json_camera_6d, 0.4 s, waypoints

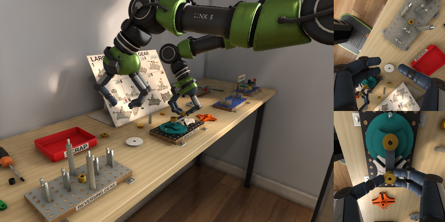R 66 15 877, -4 93 36, -84 -22 49, 16, tips 0 -17 129, 12 16 130, -12 16 130. L -113 -12 585, -3 94 35, -99 -7 12, 33, tips 0 26 130, 12 -24 131, -12 -24 131. Base. Camera 1177, 2 -94 -35
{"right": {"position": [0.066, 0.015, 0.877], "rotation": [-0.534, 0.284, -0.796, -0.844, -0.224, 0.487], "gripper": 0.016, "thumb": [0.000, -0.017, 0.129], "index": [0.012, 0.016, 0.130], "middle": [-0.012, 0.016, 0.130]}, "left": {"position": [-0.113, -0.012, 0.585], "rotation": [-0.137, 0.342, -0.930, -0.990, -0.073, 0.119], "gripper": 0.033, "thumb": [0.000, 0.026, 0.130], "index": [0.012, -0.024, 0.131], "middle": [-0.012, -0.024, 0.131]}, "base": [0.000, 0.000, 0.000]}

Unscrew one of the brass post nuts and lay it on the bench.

{"right": {"position": [0.066, 0.013, 0.878], "rotation": [0.536, 0.310, -0.785, -0.844, 0.168, -0.510], "gripper": 0.001, "thumb": [0.000, -0.009, 0.125], "index": [0.012, 0.011, 0.128], "middle": [-0.012, 0.010, 0.127]}, "left": {"position": [-0.112, -0.012, 0.585], "rotation": [-0.134, 0.339, -0.931, -0.991, -0.072, 0.117], "gripper": 0.033, "thumb": [0.000, 0.026, 0.130], "index": [0.012, -0.025, 0.131], "middle": [-0.012, -0.025, 0.131]}, "base": [0.000, -0.001, 0.000]}
